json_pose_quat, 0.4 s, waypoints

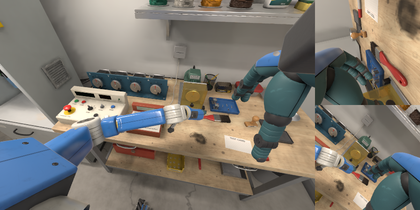R 292 -93 1336, 0 0 -100, 100 0 0, 96, tips 15 -12 123, 21 106 124, 4 106 125. L 615 -60 998, 81 4 -58, -5 100 0, 43, tips 15 -18 125, 21 -76 125, 4 -76 125. Base. Camera 132 18 1493, 69 17 -70, 24 -97 0
{"right": {"position": [0.292, -0.093, 1.336], "rotation": [0.001, -0.707, -0.707, 0.000], "gripper": 0.096, "thumb": [0.015, -0.012, 0.123], "index": [0.021, 0.106, 0.124], "middle": [0.004, 0.106, 0.125]}, "left": {"position": [0.615, -0.060, 0.998], "rotation": [0.458, -0.023, 0.889, 0.013], "gripper": 0.043, "thumb": [0.015, -0.018, 0.125], "index": [0.021, -0.076, 0.125], "middle": [0.004, -0.076, 0.125]}, "base": [0.000, 0.000, 0.000]}

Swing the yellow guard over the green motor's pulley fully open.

{"left": {"position": [0.693, -0.061, 0.953], "rotation": [0.461, -0.023, 0.887, 0.014], "thumb": [0.015, -0.017, 0.125]}}
